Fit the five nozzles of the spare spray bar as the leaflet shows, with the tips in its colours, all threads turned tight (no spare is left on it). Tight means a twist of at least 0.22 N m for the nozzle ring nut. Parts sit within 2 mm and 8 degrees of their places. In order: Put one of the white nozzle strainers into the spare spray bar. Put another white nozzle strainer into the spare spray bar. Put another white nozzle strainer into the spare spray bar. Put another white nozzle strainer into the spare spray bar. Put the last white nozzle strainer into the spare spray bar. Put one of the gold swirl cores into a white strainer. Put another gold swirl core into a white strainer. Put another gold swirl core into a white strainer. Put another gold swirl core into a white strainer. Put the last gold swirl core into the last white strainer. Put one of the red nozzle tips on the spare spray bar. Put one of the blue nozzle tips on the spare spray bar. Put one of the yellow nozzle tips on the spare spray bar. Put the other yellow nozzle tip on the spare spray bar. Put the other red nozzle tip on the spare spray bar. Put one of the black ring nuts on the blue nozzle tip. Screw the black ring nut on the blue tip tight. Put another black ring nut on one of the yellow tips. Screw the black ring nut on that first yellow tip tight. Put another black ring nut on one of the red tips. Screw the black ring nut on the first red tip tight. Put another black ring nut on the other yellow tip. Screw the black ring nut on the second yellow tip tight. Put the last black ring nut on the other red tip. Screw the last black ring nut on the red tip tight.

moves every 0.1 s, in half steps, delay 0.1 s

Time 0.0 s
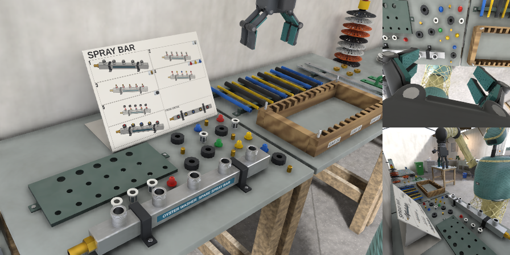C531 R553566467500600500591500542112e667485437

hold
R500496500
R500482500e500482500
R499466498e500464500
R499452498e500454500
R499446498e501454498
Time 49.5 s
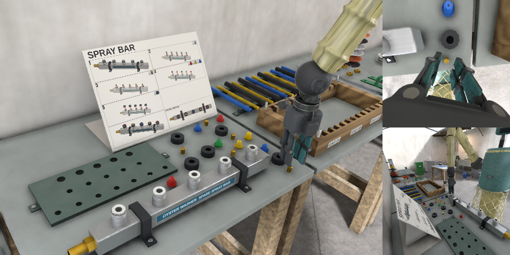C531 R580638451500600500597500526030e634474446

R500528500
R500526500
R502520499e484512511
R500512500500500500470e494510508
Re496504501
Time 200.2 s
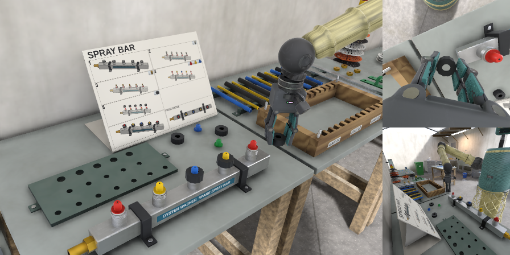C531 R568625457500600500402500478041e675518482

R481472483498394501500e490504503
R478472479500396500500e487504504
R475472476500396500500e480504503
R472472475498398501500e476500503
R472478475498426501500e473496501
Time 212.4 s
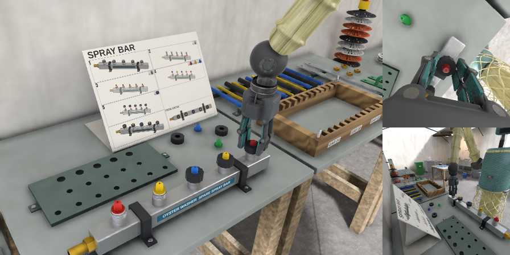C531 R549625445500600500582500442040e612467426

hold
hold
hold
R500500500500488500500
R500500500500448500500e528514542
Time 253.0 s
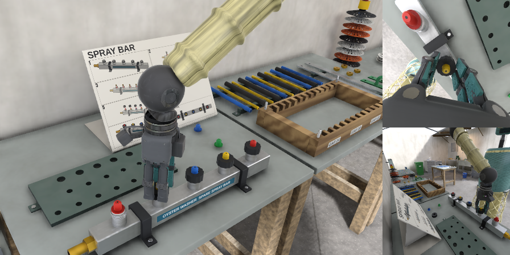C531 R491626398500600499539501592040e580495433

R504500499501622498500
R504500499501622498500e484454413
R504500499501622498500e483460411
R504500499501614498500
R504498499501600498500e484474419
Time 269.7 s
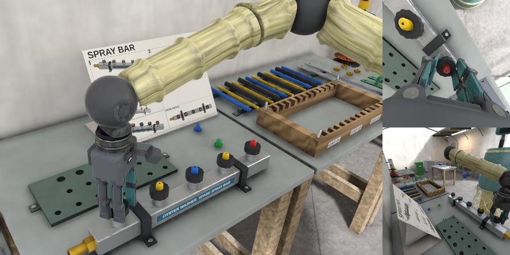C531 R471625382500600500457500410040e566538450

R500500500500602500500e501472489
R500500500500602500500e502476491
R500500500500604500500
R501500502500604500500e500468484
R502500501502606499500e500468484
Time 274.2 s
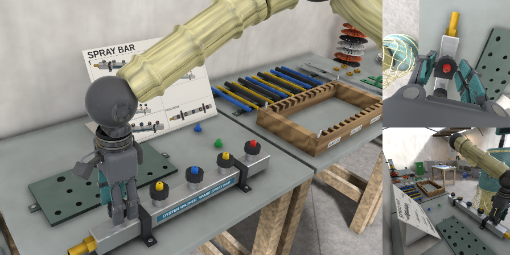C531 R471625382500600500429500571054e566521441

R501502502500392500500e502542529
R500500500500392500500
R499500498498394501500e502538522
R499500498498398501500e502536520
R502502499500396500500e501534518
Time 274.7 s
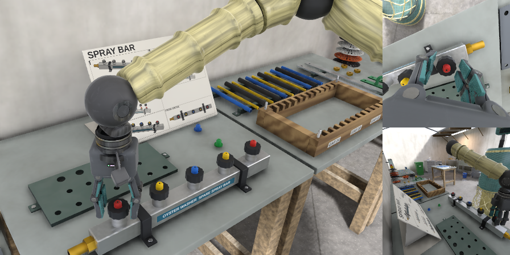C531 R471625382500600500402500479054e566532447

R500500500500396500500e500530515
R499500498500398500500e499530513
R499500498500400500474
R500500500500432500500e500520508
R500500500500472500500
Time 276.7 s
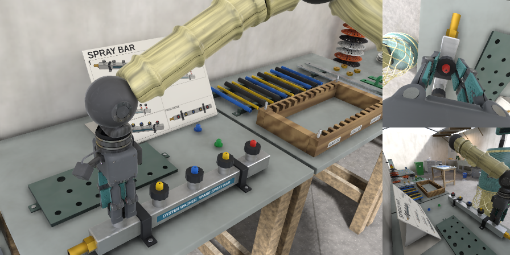C531 R471625382500600500460500592039e566518438

R502500499501610498500
R504500499501612498500e498454455
R504500499502614499500
R504500499502612499500e496454449
R504500499501614498500
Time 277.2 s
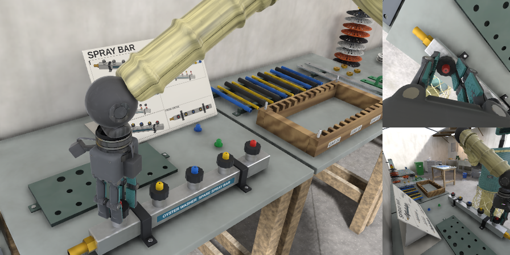C531 R471626383499600500560501580039e565506426

R504500499499618498500
R504500499501618498500e495456429
R504500499501618498500
R504500499501618498500e492462421
R504500499501620498500
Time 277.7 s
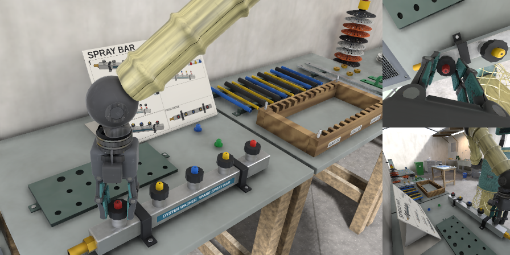C531 R471626383499600499598501482039e563494408

R502498499501608498500e492472421
R502498499501564498500
R502498499501522498500
hold
hold
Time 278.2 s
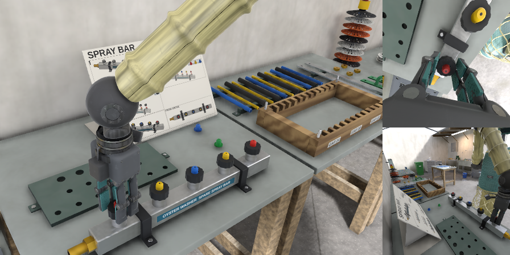C531 R471626383499600500576500435039e562491397

R502498499499500498515
hold
hold
hold
R500500500500488500500
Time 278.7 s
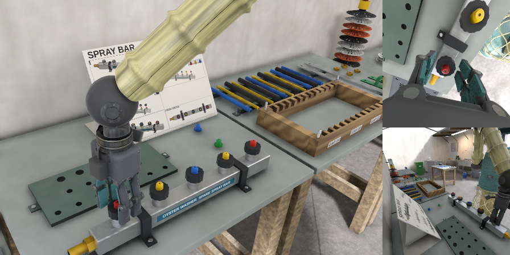C531 R472626383500600500576500435054e562491397

R500500500500446500500e503512539
R500500500500406500500
R501502502500390500500e505534577
R500500500500388500500
R499500498498386501500e507540575
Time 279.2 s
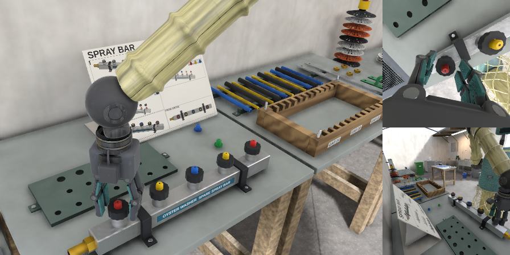C531 R472626383500600500600500510054e564497412

R499500498498386501500e506544573
R500502500500388500500
R500500500500386500500e504546559
R499500498500386500500
R500500500500388500500e505548555
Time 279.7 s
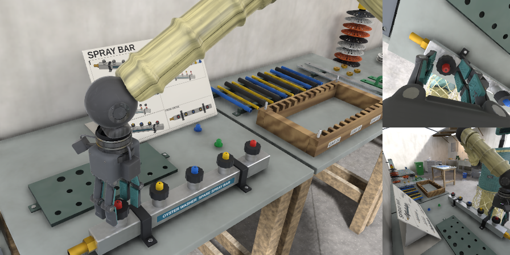C531 R471625382500600500539500592054e565509429

R500500500498390501500
R500502500498390501500e504546543
R500502500500392500500e502544537
R499500498500392500500
R500500500500392500500e502540529
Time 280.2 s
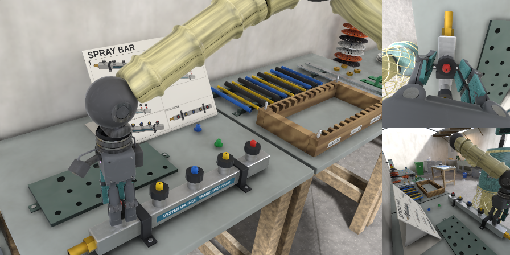C531 R471626382500600500441500581054e566521440

R502500499500392500500
R502500499500392500500e501540527
R499500498500394500500
R499502498498396501500e502536520
R499500498498394501500e501536518
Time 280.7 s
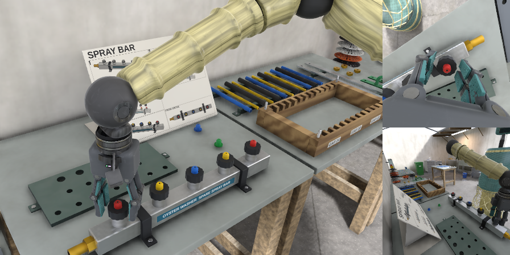C531 R471626382500600500400500493054e566531447

R500500500500396500500e500534516
R501500502500396500500
R499500498500412500474e501526512
R499500498500454500500
R500500500500486500500
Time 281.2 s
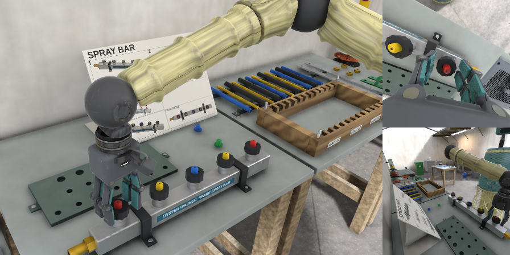C531 R471626382500600500435500424040e566538450

R500500500
R500500500500516500500
R500500500500558500500e500484494
R500500500500592500500
R500500500500604500500e501470487
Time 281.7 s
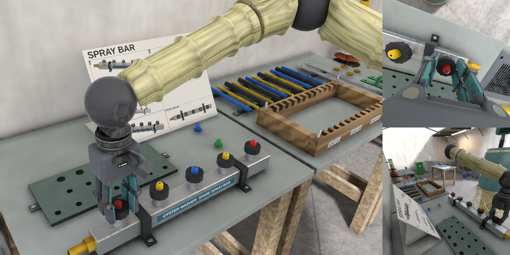C531 R471626382500600500412500452039e566535449

R500500500502604499500e500472485
R500500500502604499500
R502500501502604499500e498464480
R502500501502604499500
R502500501502606499500e497462476
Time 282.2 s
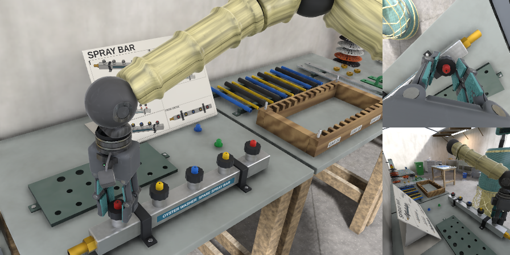C531 R471626382500600499411500546039e566526444

R502500501502608499500
R502500501502608499500e498460469
R502500499501610498500
R504500499501610498500e498458463
R504500499501608498500
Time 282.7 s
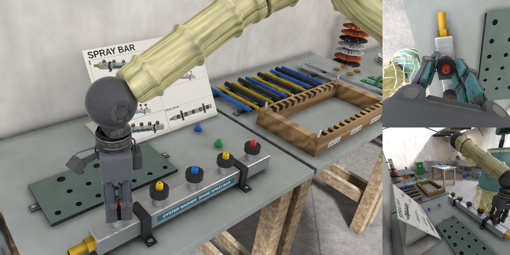C531 R471626382500600500493500600039e565515436

R504500499501610498500e496456455
R504500499502612499500
R504500499502614499500e497452445
R504500499501618498500
R504500499499618498500e494454433
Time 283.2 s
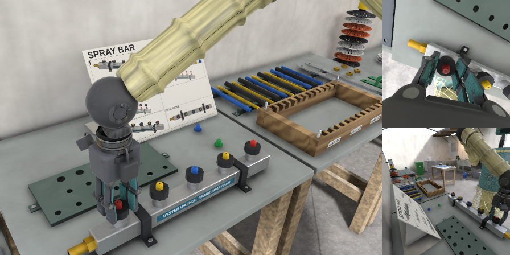C531 R471626383499600500584501554039e565503422

R504498499501620498500e493456429
R504498499501610498500
R502498499501594498500
R502498499502564499500e495480454
R502498499502530499500
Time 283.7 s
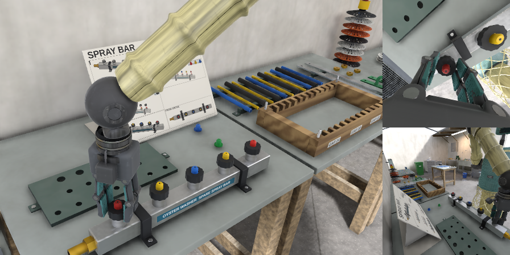C531 R471626382500600500595500470040e563494407

R502498501500512500500
hold
R502498501500506500514
hold
hold
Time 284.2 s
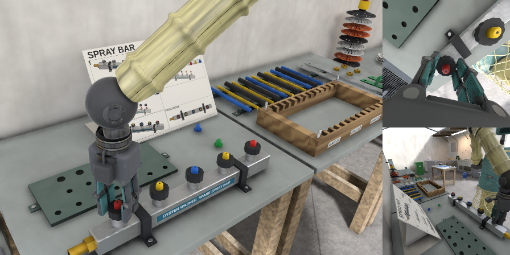C531 R471626383500600500594500466053e563494406

hold
hold
R499490498
R499474498500500500525
R503450497
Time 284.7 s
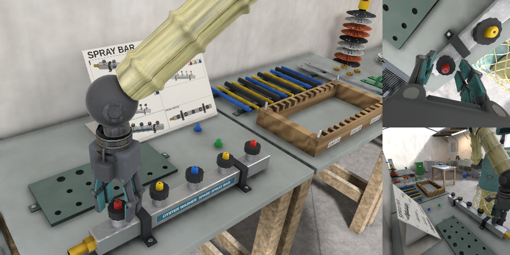C531 R471623383500600500594500465054e564492406

R507428494500500500540
R509412489500500500540e537458498
R512410484499500498523e539460499
R514416484e538462494
R514428482e533466493
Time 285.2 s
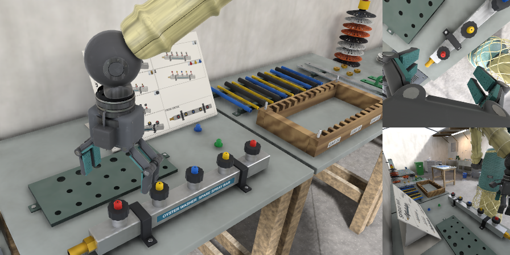C531 R474601380500600500594500465112e574481404

R512448484e525474493
R509470487e515484496
R504486493500500500500
hold
hold
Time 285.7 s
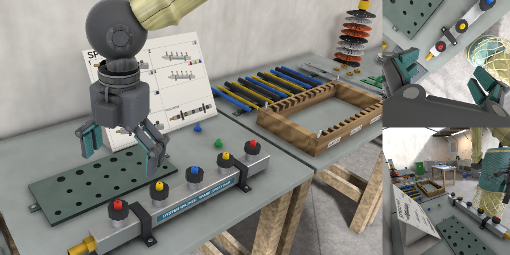C531 R476593377500600500594500465112e578477403

hold
R500500500
hold
hold
hold
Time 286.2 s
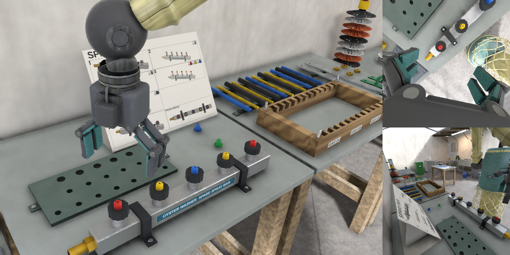C531 R476593377500600500594500465112e578477403

hold
hold
hold
hold
hold
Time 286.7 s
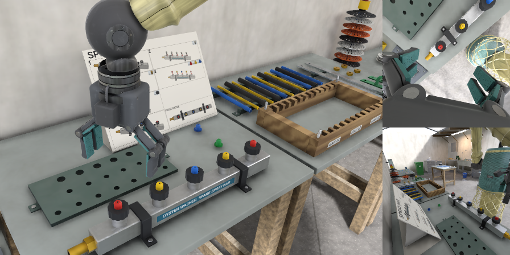C531 R476593377500600500594500465112e578477403

done
